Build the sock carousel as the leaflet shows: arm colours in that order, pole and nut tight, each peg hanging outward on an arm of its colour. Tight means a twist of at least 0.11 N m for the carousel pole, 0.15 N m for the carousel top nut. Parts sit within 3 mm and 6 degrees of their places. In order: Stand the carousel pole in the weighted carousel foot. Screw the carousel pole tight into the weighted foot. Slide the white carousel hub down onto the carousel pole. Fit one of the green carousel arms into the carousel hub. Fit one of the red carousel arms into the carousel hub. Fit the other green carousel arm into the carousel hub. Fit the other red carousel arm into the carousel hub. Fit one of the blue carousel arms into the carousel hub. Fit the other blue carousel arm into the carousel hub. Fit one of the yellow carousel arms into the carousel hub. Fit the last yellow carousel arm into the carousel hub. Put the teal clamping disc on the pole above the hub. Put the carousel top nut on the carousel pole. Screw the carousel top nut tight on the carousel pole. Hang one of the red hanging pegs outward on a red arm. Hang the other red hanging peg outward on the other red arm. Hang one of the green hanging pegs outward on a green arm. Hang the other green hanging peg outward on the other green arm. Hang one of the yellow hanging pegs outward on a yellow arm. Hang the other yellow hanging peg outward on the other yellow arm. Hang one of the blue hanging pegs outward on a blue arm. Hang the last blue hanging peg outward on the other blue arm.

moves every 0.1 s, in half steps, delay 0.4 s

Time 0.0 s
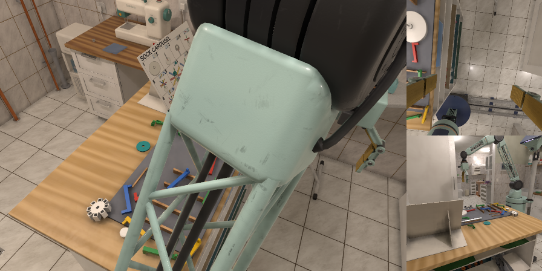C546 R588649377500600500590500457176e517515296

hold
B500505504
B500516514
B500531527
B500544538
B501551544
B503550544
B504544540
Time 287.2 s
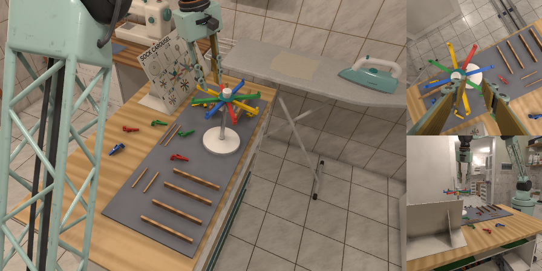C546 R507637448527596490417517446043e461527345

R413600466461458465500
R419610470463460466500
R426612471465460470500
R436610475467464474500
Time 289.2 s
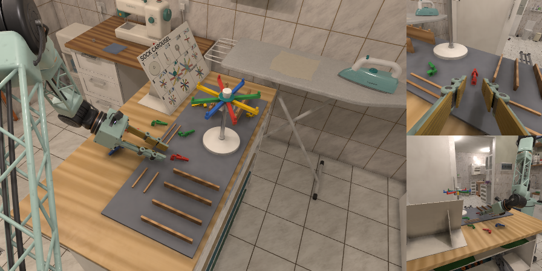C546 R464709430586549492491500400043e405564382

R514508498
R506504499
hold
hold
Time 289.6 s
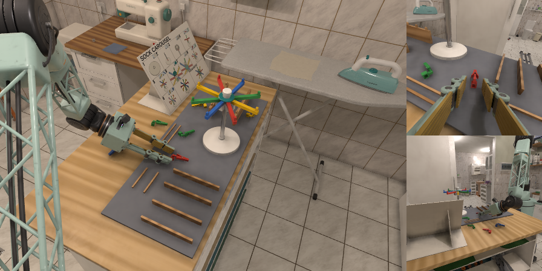C546 R470713430586550491490500400043e408566384

R500500500500500500490
R500500500500500500490
R500500500500500500490
hold
R500500500500500500467
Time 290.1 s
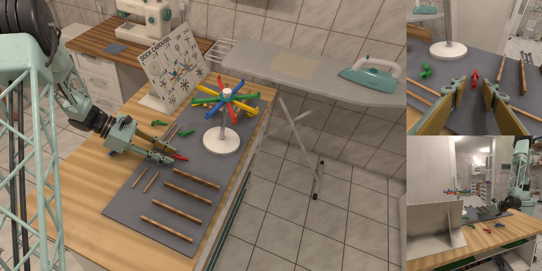C546 R471714430586550492491500400043e409566385

hold
hold
hold
hold
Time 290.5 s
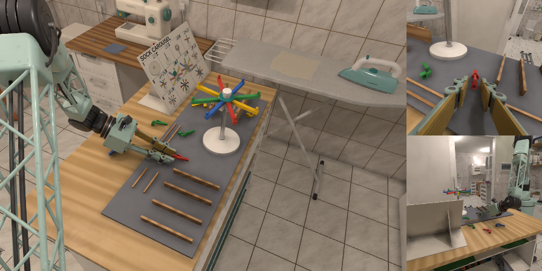C546 R471714430586550492491500400033e409566385

hold
hold
hold
R501468508495498504500
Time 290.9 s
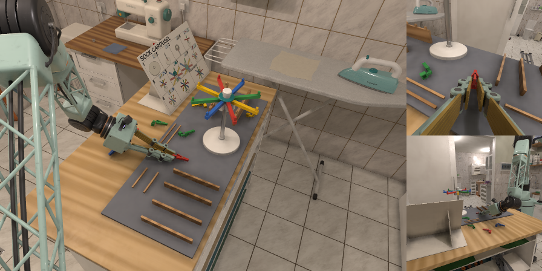C546 R471714430586550492491500400014e409566385

R504436521489498507500
R507436536483496515500
R512456557475492519500
R515464569470488522500
R517460576470484525500
R520456582472480526500
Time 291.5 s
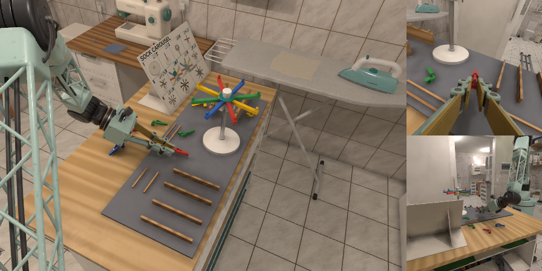C546 R472705433585553491493494400014e411561382

R524456584474478528500
R528456585475476529500
R531454584477474530500
R535452585480472530500
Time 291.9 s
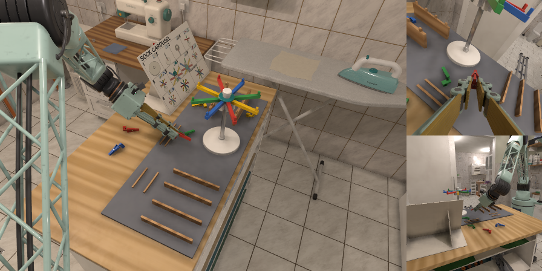C546 R475696448575564484505471405014e420557380

R540450589484470531500
R545448588486466532500
R552444586487464530500
R562438581491462528500
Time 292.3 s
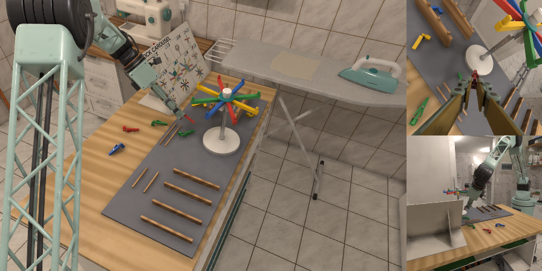C546 R480686466561577480529455415014e431558382

R568434575494458528500
R573430566496456528500
R577426557498454526500
R582426541497450523500
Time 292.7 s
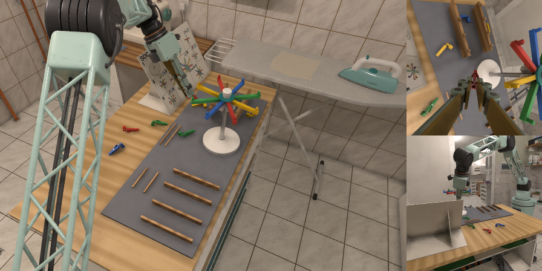C546 R490673485545587482559456432014e444564386

R581428522498448522500
R574438502494446521500
R562450479489446524500
R538476461483450525500
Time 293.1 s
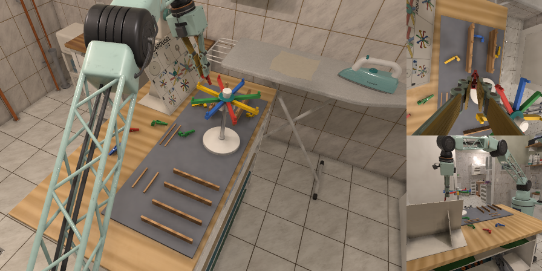C546 R506657499530595490586469459014e459572390

R515498448479458524500
R497524455481470518500
R493538467483482512500
R493528482
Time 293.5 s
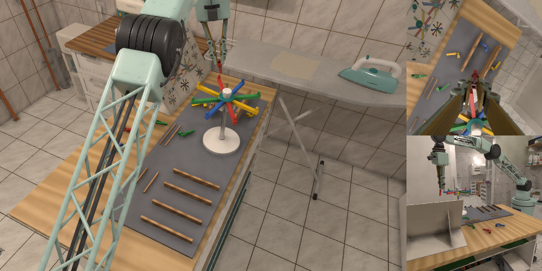C546 R520644498515599494599485499014e474576390

R496512495
R497500498499500502500
hold
R500502500
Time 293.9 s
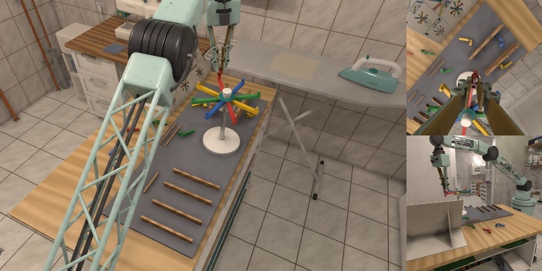C546 R520648489506599486598497521014e480579390

hold
hold
R500502500
R500504500
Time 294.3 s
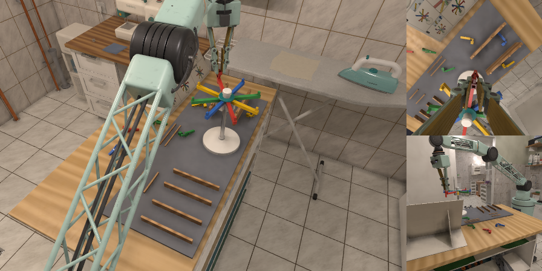C546 R520649489505599485598499521014e480580390

R499506502
R499508502
R500512500
R501512498
R500512500
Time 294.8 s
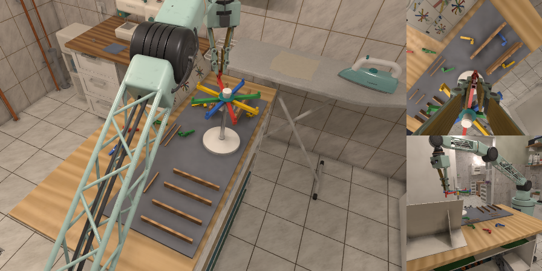C546 R520649489505599484598499520014e480581390

R500510500
R500510500
R500510500
R500508500
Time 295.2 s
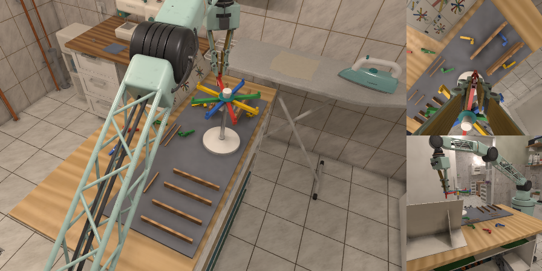C546 R520652489505599484598499520014e480580390

R500506500
hold
hold
R500500500
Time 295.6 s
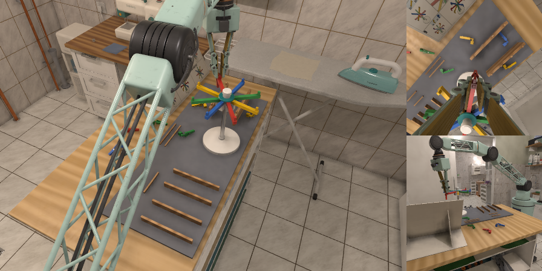C546 R520654489505599484598499521014e480580390

hold
hold
hold
R500502500500500500514
R500502500500500500513
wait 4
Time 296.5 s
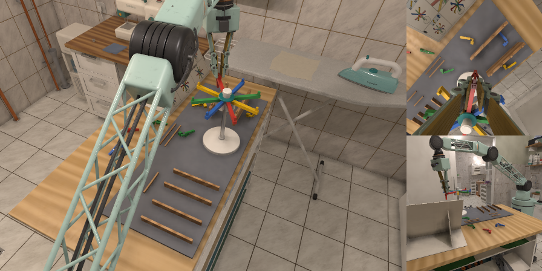C546 R520654489505599484598499520014e480580390

hold
hold
hold
R498480503498500499516
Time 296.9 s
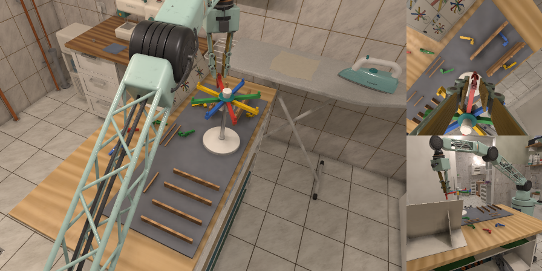C546 R520654489505599484598499520028e480580390

R492462507498502499500
R474462505496512492500
R453478499493522487500
R426502491490534477500
R408522482490544467500
R390530478492548458500
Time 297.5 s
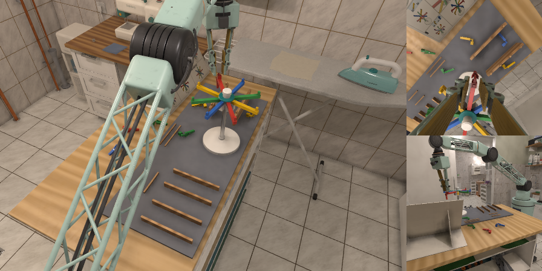C546 R519650490505599484598498520029e480582391

R386534478497546455500
R383540478503542454500
R383542478507540452500
R383548481512536451500
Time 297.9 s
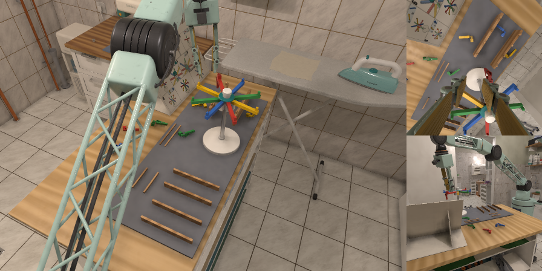C546 R505649488516596477598483496043e467578393

R383554481518530451500
R385556479524526453500
R383564481530522455500
R386568480533518457500
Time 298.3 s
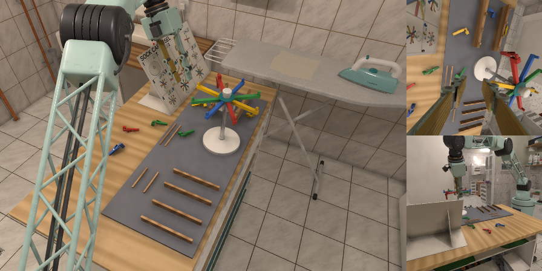C546 R480658483538587469580452464043e443572392

R386570480535514461500
R388574479540508465500
R389576480542504469500
R389578480545502474500
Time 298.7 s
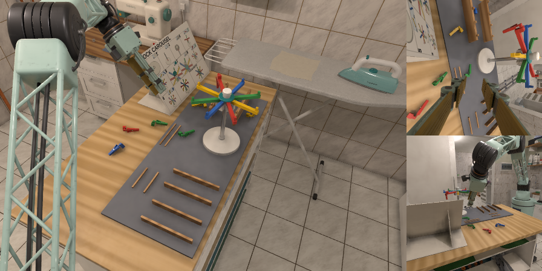C546 R458669479559575472552437443043e418571390

R392582482547500478500
R401578481545496484500
R410574486541494489500
R449560491532494494500
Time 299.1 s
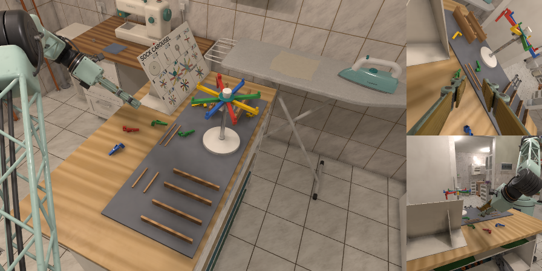C546 R430687474580559488526447419043e394577388

R487548497520496500500
R508528499
hold
hold
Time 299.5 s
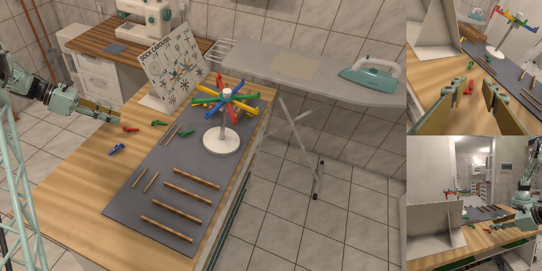C546 R409704470588546508522474406043e373586385

hold
R520510503
R538518507500500500500
R542520507
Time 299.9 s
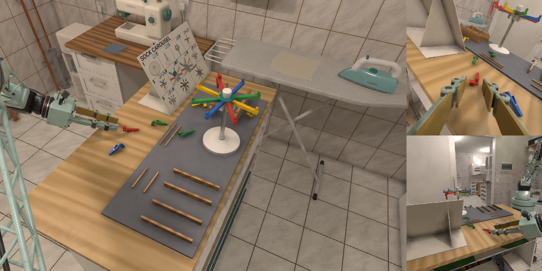C546 R407711470589544514523483404043e370589385

R532514504
R518508503502500501500
hold
hold
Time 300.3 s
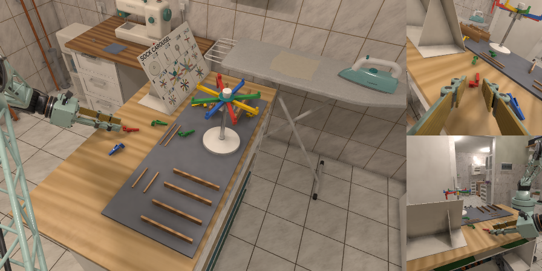C546 R411713471588545513523483404043e373589386

hold
hold
R500500500500500500460
R500500500500500500460
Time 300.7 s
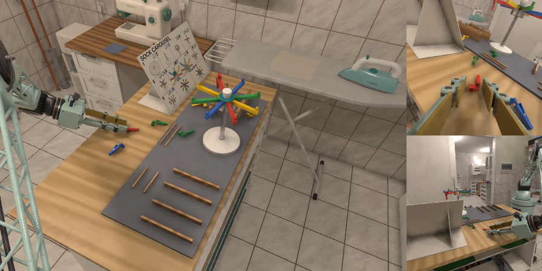C546 R416715471588545513523483404043e375589388

R500500500500500500460
hold
R500500500500500500469
hold
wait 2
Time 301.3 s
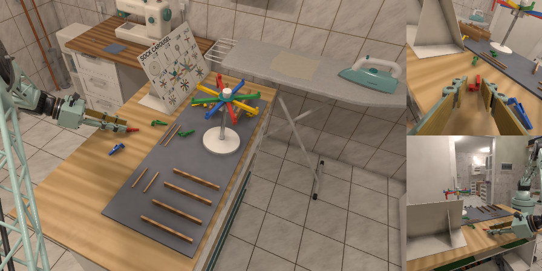C546 R416715471588545514523483404032e375589388

R512466491496504502500
R526434482494510505500
R549426470490520513500
R572438459484528518500
R589440450480534520500
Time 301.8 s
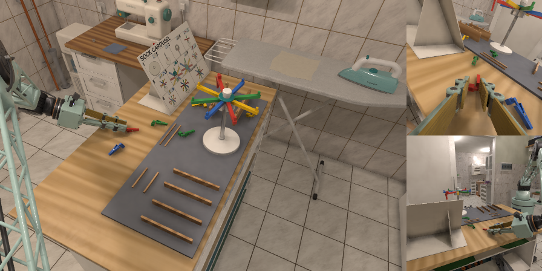C546 R416714471588545513523483404027e375589388

R596436445482536524500
R597434443483536525500
R598430442482534527500
R595428442484534531500
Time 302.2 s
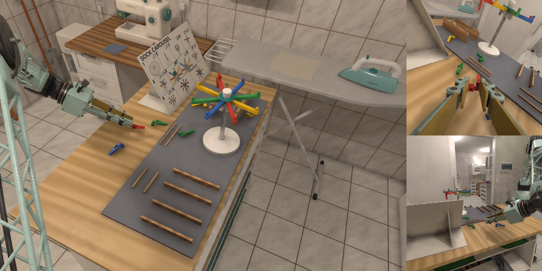C546 R428699464584554497512476404027e385576385

R594428441486534532500
R594428441486530535500
R591426444487528536500
R591424444491526538500
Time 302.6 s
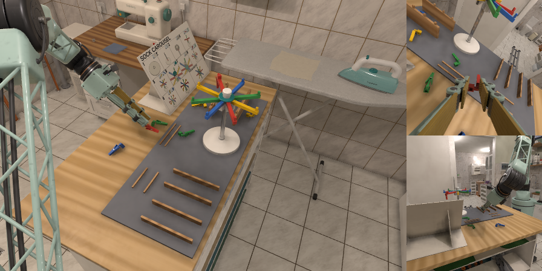C546 R448685451569567472495466406027e407562381

R593426445494524541500
R593428448495520542500
R592430453500516543500
R593434455504512544500
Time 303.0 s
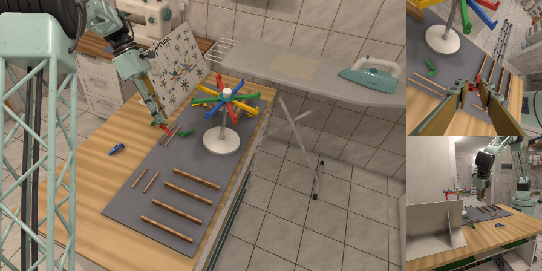C546 R468669439542579455487456411027e432549374

R596440458508508542500
R599448463512502540500
R603456468516498538500
R609470473522496537500
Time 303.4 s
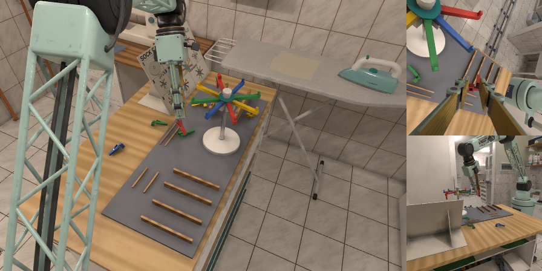C546 R488654428509587452490452413027e456539363

R617486482529492535500
R615504495537488531500
R603520514543486520500
R577530524543490510500
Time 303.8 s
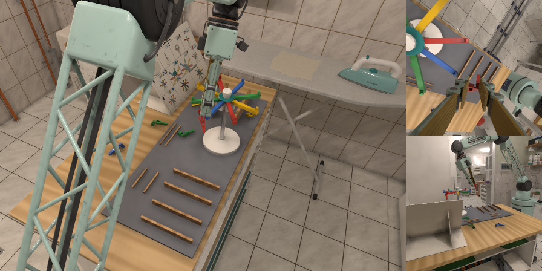C546 R509643421482590462504462408027e476534351

R544538524532496502500
R518534519520500497500
R504518511
R500504503504500495500
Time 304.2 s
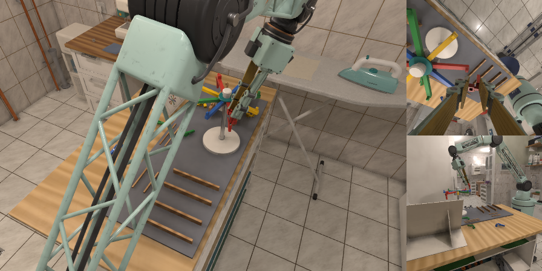C546 R531644420465592481517486402027e496536342

hold
hold
hold
R497504500503502500500
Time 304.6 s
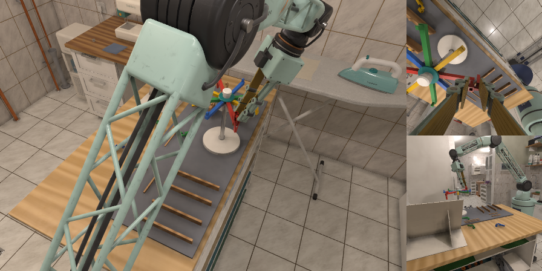C546 R537650424463593494519502402027e501536339

R497506500
R500508500
R502512501501500498500
R500512500
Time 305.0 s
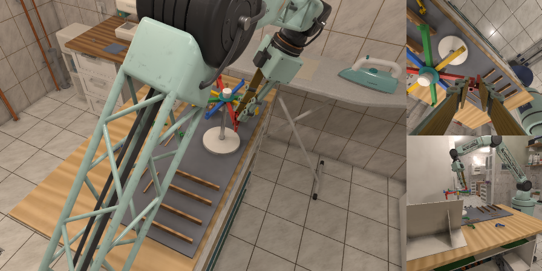C546 R537650424464593495519502402027e500535339

R500512500
R499512502
R500512500
R500510500
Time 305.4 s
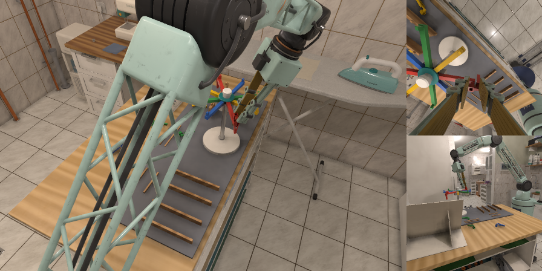C546 R537652424464593497518504402027e499535338

R500510500
hold
hold
R499500502
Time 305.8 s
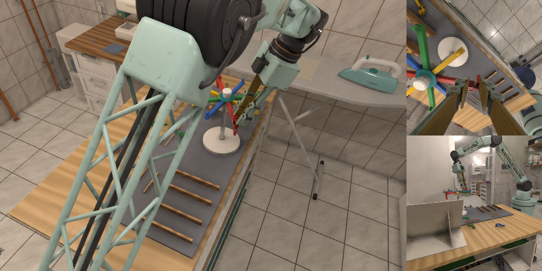C546 R537655424465594497518504402027e500535338

hold
hold
hold
hold
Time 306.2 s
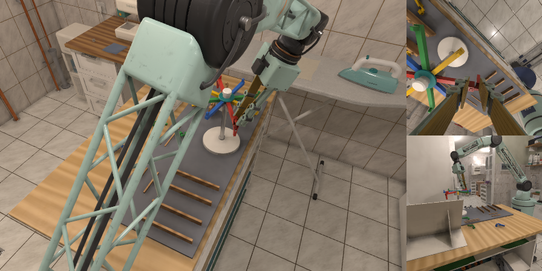C546 R537655424464593497518504402027e500535339

hold
R500502500500500500515
R500502500500500500513
hold
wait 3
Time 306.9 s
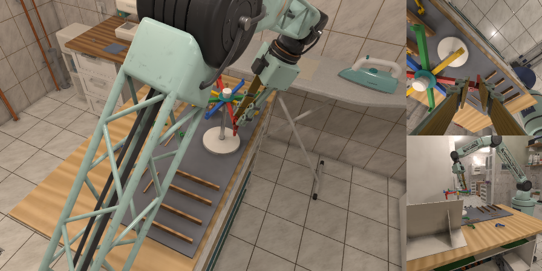C546 R537655424465593497518504402027e500535339

hold
hold
R498464509496500495500
R490434520491500488500
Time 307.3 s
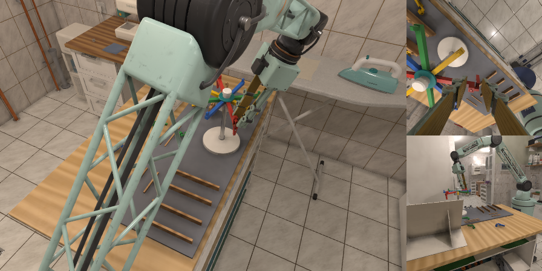C546 R537655425465593497518504402040e500535339

R459434534484500478500
R427460545480502470500
R408476550481502463500
R406480549483502459500
R407488552487502462500
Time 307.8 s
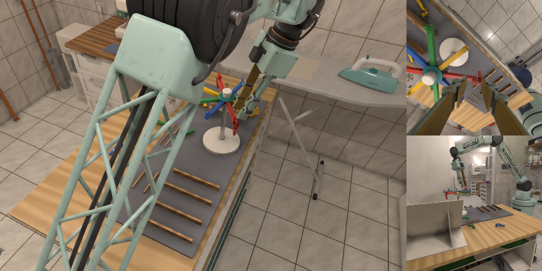C546 R535646427470595493518499402040e497534339

R408498550489502461500
R409504549492502461500
R406512549496502459500
R407522552499500459500
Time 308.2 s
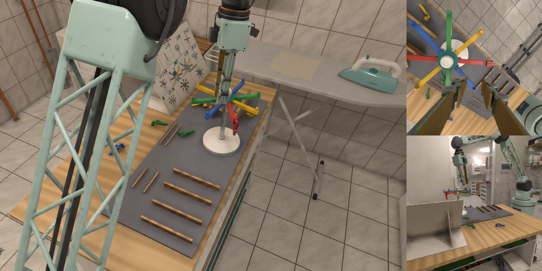C546 R516641438496598481513482402040e478532346

R401532553500500457500
R399544556503500457500
R397556554506498456500
R400568554507494458500
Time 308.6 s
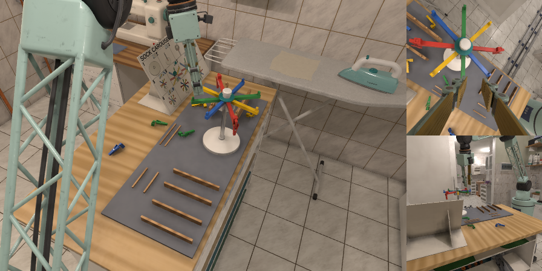C546 R496642448524594476504474403040e458533355

R403578554510492457500
R406586553513490460500
R408596550515490464500
R418616548516488467500
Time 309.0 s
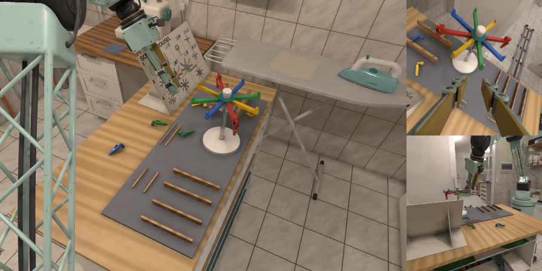C546 R474652460553582478496477403040e436541366

R425636545518486471500
R432650539516486477500
R442656529515488481500
R460632519511490489500
